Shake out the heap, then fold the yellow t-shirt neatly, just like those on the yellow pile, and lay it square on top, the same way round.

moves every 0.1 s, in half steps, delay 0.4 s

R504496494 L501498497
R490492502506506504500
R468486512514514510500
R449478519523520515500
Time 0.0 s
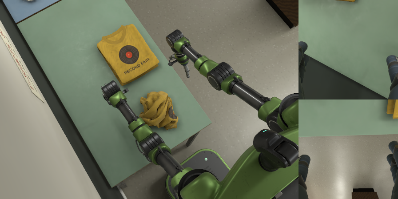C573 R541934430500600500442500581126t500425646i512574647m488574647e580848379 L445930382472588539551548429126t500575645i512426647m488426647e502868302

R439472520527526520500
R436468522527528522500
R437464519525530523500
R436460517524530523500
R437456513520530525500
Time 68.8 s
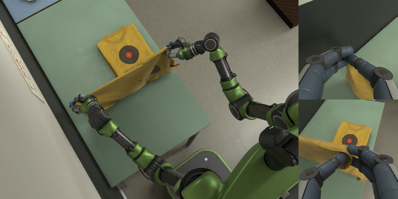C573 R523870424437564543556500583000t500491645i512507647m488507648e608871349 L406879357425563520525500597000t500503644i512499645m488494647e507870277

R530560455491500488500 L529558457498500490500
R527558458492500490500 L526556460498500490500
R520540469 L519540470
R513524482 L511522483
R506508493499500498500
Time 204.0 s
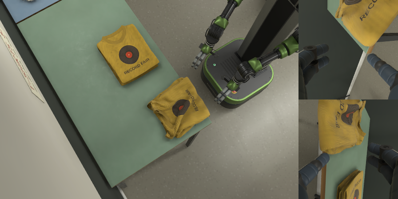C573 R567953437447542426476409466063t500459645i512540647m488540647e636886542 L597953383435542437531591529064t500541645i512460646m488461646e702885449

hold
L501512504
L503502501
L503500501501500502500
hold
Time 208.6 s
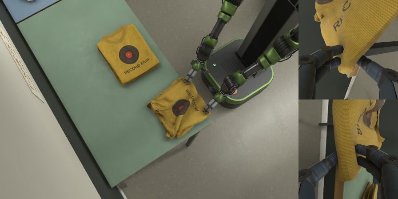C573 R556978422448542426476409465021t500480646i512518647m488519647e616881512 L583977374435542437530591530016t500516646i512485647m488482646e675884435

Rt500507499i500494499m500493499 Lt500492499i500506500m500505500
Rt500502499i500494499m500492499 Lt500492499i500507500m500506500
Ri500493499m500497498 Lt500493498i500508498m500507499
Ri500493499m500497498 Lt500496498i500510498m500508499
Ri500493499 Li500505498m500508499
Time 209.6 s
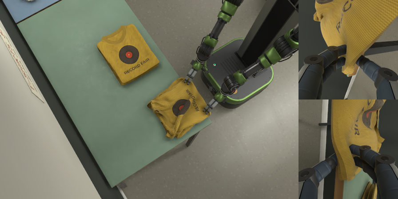C573 R556978422448542426476409466011t500483646i512509648m488514647e616881512 L583977375435542437530591530006t500514647i512492649m488491648e675884435

Ri500480489
Lt500472485
Rt500521489
hold
hold
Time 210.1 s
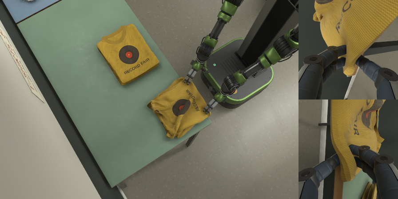C573 R556977422448542425476409466006t500487645i512508648m488512647e616881512 L583977375435542437530591530004t500513647i512492648m488491647e675884435

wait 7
R501500504 L497496499
R501492504 L500488500
R504482505 L503480501
R505472507 L506472504
R505466507 L508468505t500474487i500521489m500518491
R505464507 L514468508t500480491i500516492m500513494
R504462505 L511466507t500484494i500513495m500510496
R499454503 L505458502
R492444496 L497448497i500513494
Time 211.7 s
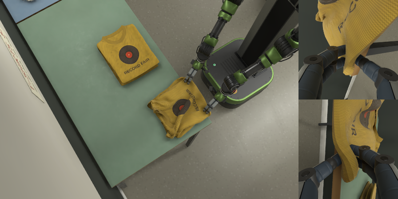C573 R556975422448542426476409465006t500487644i512508647m488512647e618882515 L583975374435542437530591530004t500513647i512492648m488491647e677885436

R487438494 L491438493t500484493
R486434492 L489436493
R486434492 L486432492
R486434492 L487432494
R486434492 L489432493
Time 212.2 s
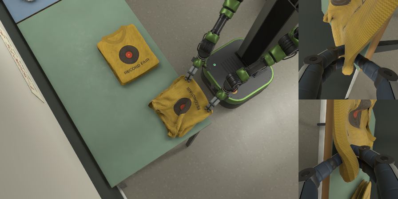C573 R556967423448542426476409465006t500487644i512508647m488512647e622884521 L585967375435542437530591530005t500513647i512492649m488490648e683885439

R486432492 L489434493
R486432492 L488434492
R486434492 L486434492
R483434489 L483434489498500501500
R478434487499500503500 L481434488
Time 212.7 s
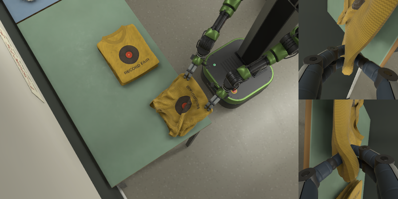C573 R554954421448542426476409465006t500487644i512508647m488512647e624884524 L582954373435542437530591530005t500513647i512492648m488490648e686886441

R475434486497500503500 L477434485496500501500
R475434484 L475434486497500503500
R475434484 L475434486497500503500
R473434484497500503500 L475434486
R473434484 L475432486497500503500
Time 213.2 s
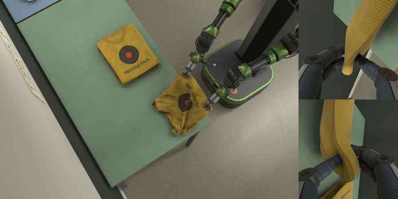C573 R550941419448542426476409465006t500487644i512508647m488512647e623884524 L579941371435542437530591529005t500513647i512492648m488490648e685886441

R473434484497500503500 L475434486
R473434484 L477434485497500503500
R475434484496500501500 L477434485
R475434484 L477434485497500503500
R475432484497500503500 L475434486
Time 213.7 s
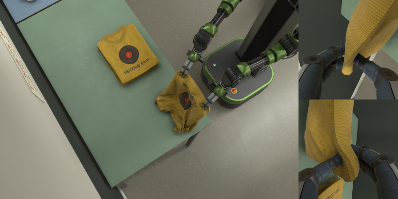C573 R544928415447540425477408467006t500487644i512508647m488512647e621884521 L573928368434540436529592528005t500513647i512492648m488490648e682885439

R476430488497500503500 L478430487497500503500
R479426491495500504500 L481426488495500504500
R482422492495500504500 L483422489495500504500m500512495
R486422490495500504500 L484422491495500504500
R486420490495500504500 L485420493495500504500
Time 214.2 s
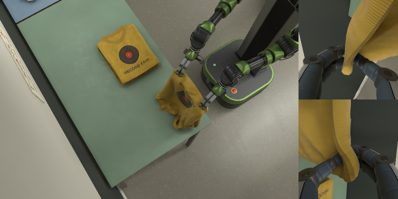C573 R539915411447538424478408469006t500487644i512508647m488512647e617882517 L568915365433538436527593527005t500513647i512492648m488490648e677885436

R486422490495500504500 L484420491496500506500
R484422491493500505500 L486422490496500506500
R484422491493500505500 L486422490496500506500
R484422491493500505500 L484422491495500504500
R486422492 L484422491495500504500
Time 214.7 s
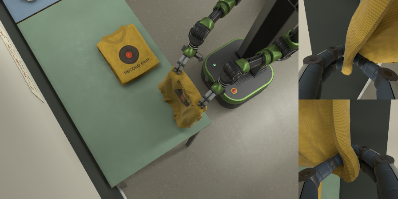C573 R535900409446535423481406471006t500487644i512508647m488512647e614881514 L564900362432534435525594524005t500512647i512492648m488490648e672883434

R485420493495500504500 L484420491493500505500
R486424492495500504500 L486424492
R490446495 L492444495497500503500
R495468498
hold
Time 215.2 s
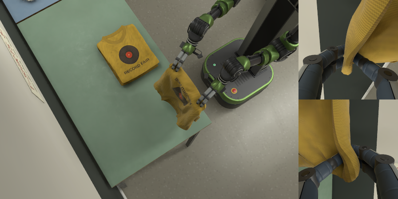C573 R531885407445530422483405475006t500487644i512508647m488512647e611879510 L561885360431530434522595521005t500512647i512492648m488490648e667882431

hold
hold
hold
hold
hold
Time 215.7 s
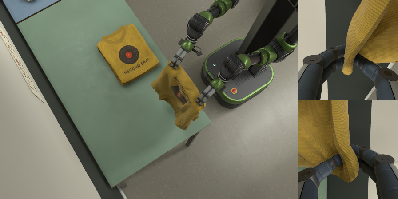C573 R529875405445528421484404477006t500488644i512508647m488512647e608877507 L559875358431528433520596520005t500512647i512492648m488490648e663880429

hold
hold
hold
hold
hold
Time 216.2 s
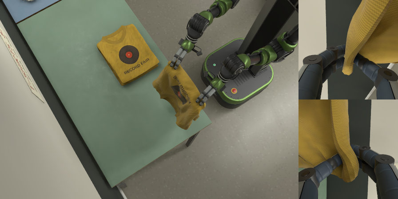C573 R529875405445528421484404477006t500488644i512508647m488512647e608877507 L559875358431528433520596519005t500512647i512492648m488490648e663880429

hold
hold
hold
hold
hold
hold
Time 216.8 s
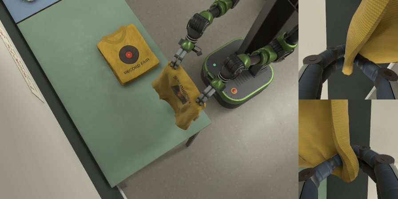C573 R529875405445528421484404477006t500488644i512508647m488512647e608877507 L559875358431528433520596519005t500512647i512492648m488490648e663880429

hold
R505500509503508497500 L492498501501508497500
R510502515506516493500 L481500501504516492500
R513504519510524492500 L474502499507522489500
R516504520511526489500 L471504498508526488500
R516504520511526489500 L470504499510526488500
R517504522511526489500 L470504499510526488500
R517504522511526489500 L470504499508526488500
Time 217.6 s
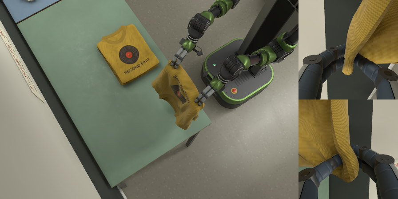C573 R530875407442530425481405476006t500487644i512508647m488512647e608877506 L557875358428530437523595519005t500512647i512492648m488490648e662880428

R515504522511526489500 L468504499508528488500
R516504520509528490500 L467504502507528489500
R515504518507528491500 L465502504506526487500
R516506515507526491500 L465502504504526488500
R514504514507526491500 L466504506504526488500
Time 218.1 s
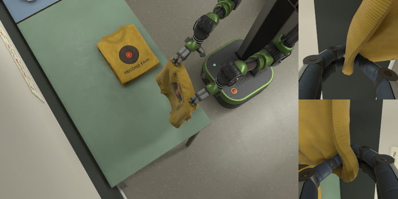C573 R532876411432540439470409473006t500487644i512508647m488512647e609877504 L550877358421540453535592520005t500512647i512492648m488490648e655876422

R514504514505526490500 L464504507503526490500
R514504514505526490500 L464504507503526490500
R516506513505526490500 L464504507503526490500
R516504513505526492500 L464504507503526490500
R515504511504526492500 L465502509503526490500
